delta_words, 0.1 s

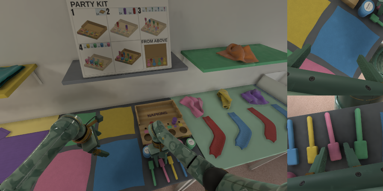R 96 693 221, 14 90 -42, -95 0 -31, 39. L -198 538 254, 29 94 18, 53 -1 -85, 110. Base. Head -12 42. Camera 708, 0 67 74, 100 0 0

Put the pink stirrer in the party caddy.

R near 1 close 25 L right 0 B500500500
